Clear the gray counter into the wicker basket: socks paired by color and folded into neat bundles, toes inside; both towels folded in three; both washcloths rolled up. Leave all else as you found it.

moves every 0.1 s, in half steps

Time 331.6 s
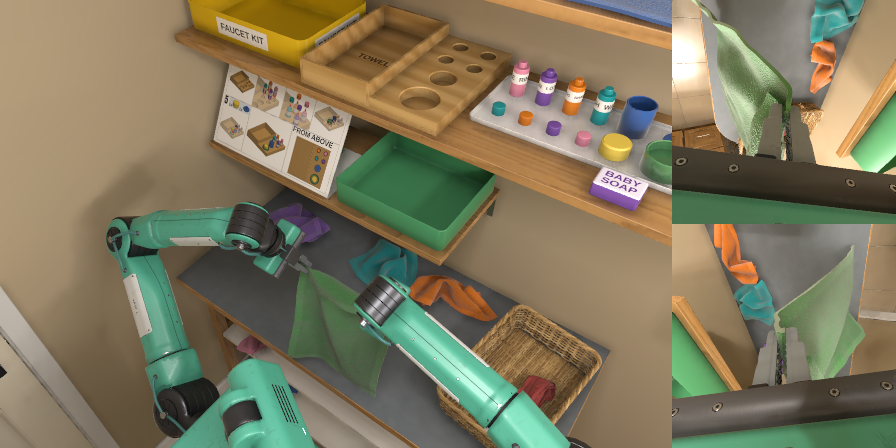C546 R519738419512586550447548431006e574707322 L477741452545586524554452569006e375734471

R496468491505500497500 L494466490505500497500
R500480494 L498480493
hold
hold
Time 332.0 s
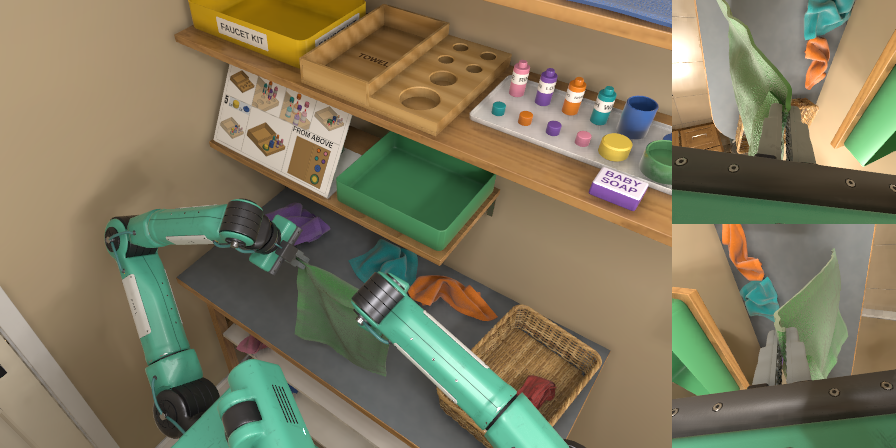C546 R519734418513584552447550431006e573706321 L476736451546585525553450568006e375733470

hold
L500498498
hold
hold
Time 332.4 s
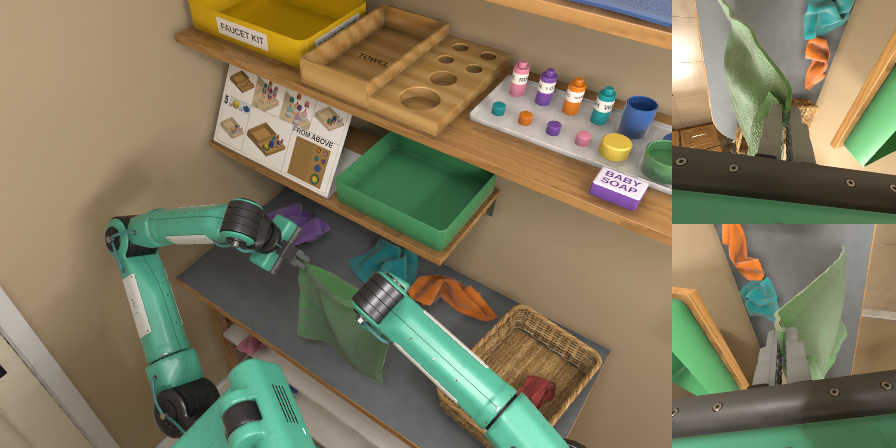C546 R519734418513584552447550431006e573706321 L476736452546585525553450569006e375733470

R499500498
hold
hold
hold
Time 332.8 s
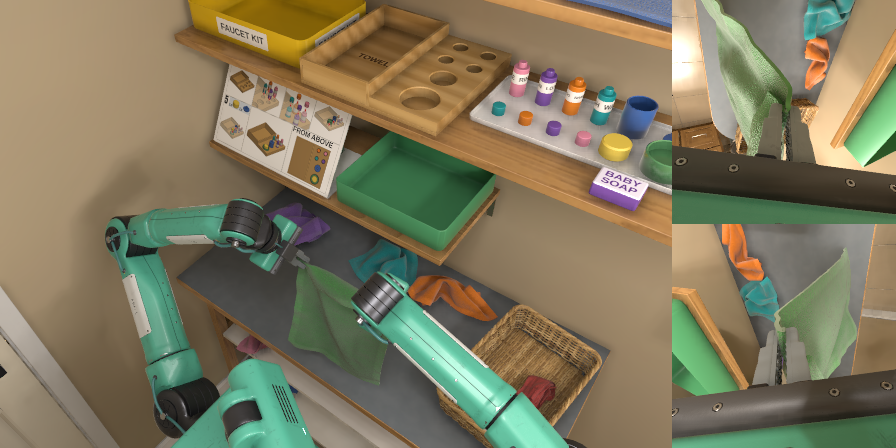C546 R519734418513584552447550431006e573706321 L476736452546585525553451569006e375733470

R499498496
hold
hold
hold
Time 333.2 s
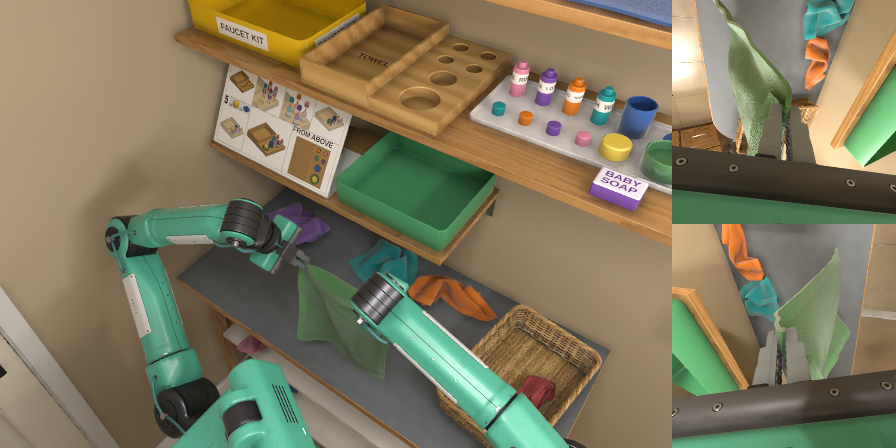C546 R519734418513584552447550431006e572706321 L476736452546585525553451569006e375733470

hold
hold
hold
hold
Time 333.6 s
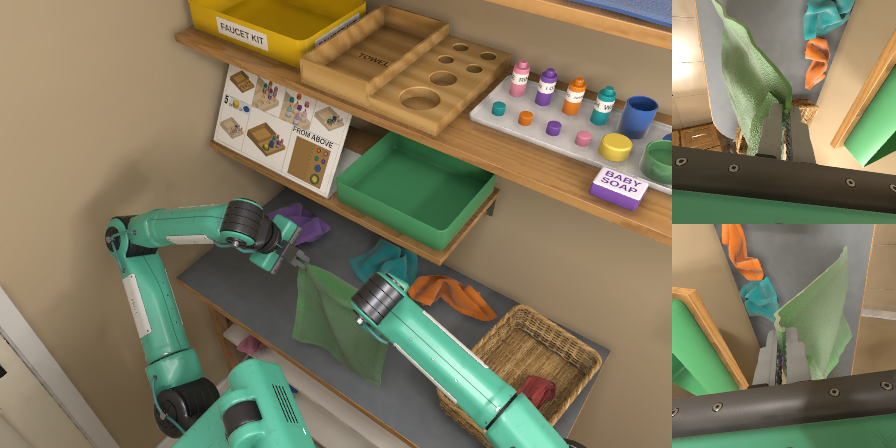C546 R519734418513584552447550431006e572706321 L476736452546585525553451569006e375733470

hold
hold
hold
hold
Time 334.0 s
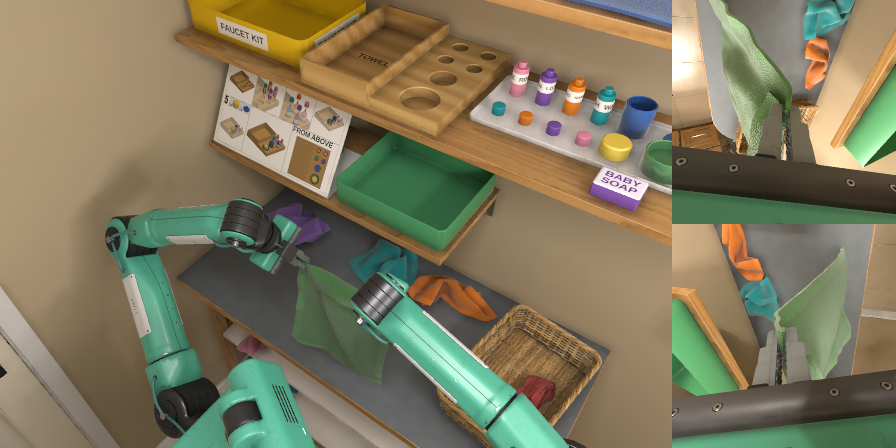C546 R519734418513584552447550431006e572706321 L476736452546585525553451569006e375733470

hold
hold
hold
hold
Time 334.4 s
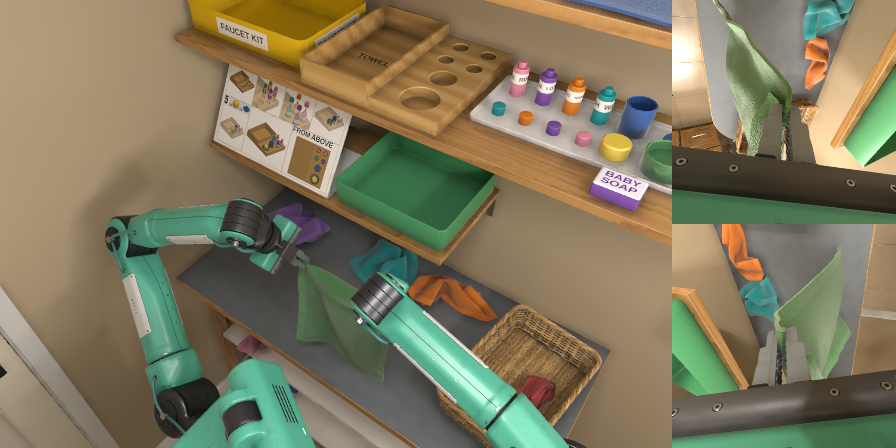C546 R519734418513584552447550431006e572706321 L476736452546585525553451569006e375733470

hold
hold
hold
hold
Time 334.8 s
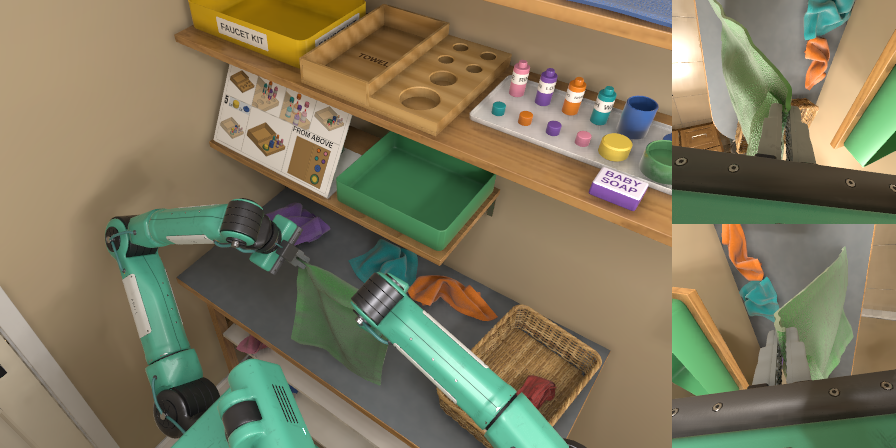C546 R519734418513584552447550431006e572706321 L476736452546585525553451569006e375733470

hold
hold
hold
hold
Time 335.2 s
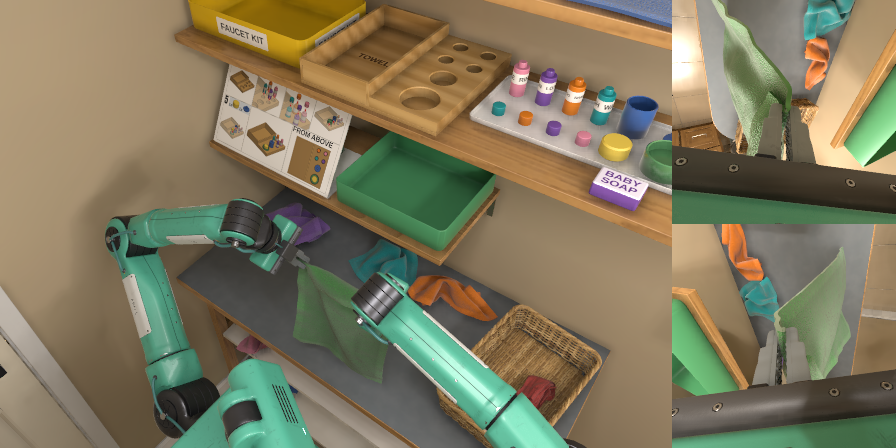C546 R519734418513584552447550431006e572706321 L476736452546585525553451569006e375733470

hold
hold
hold
hold
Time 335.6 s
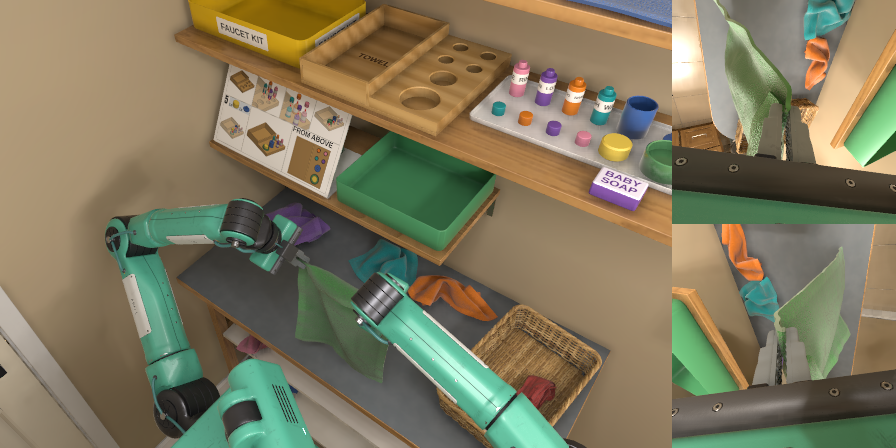C546 R519734418513584552447550431006e572706321 L476736452546585525553451569006e375733470

hold
hold
hold
hold
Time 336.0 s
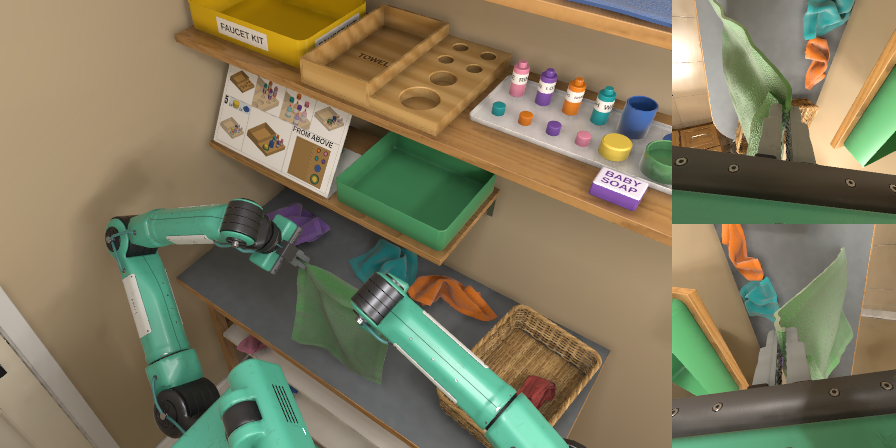C546 R519734418513584552447550431006e572706321 L476736452546585525553451569006e375733470

hold
hold
hold
hold
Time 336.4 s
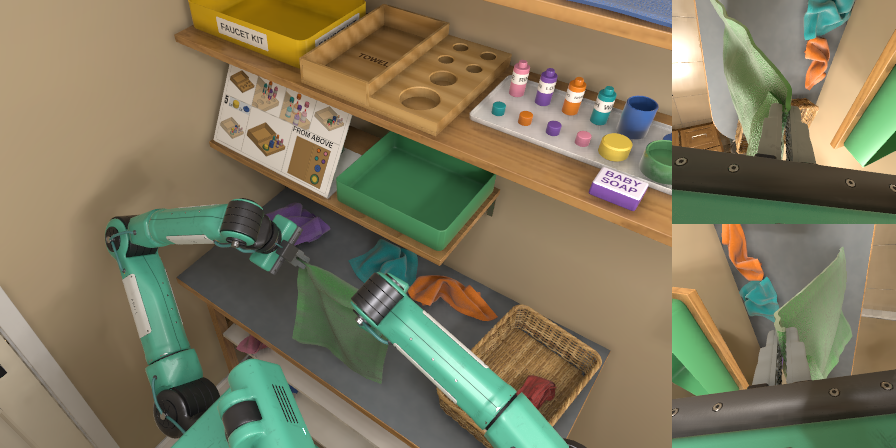C546 R519734418513584552447550431006e572706321 L476736452546585525553451569006e375733470

hold
hold
hold
hold
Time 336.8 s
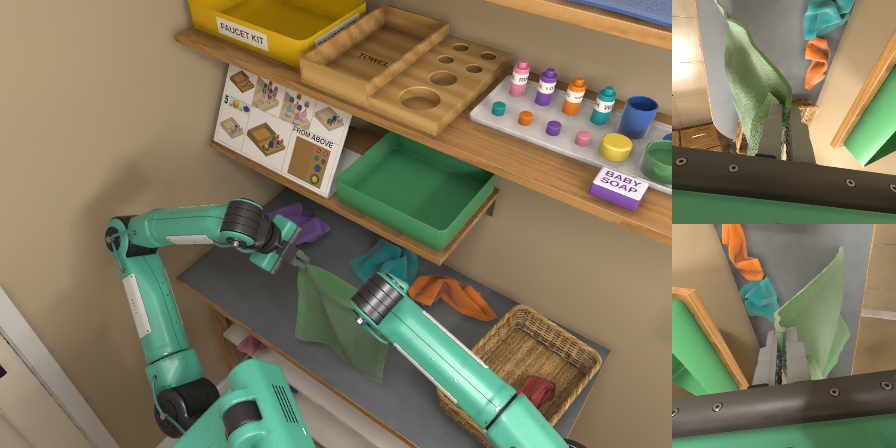C546 R519734418513584552447550431006e572706321 L476736452546585525553451569006e375733470

hold
L499498498
R501498496
R503498495 L496498499
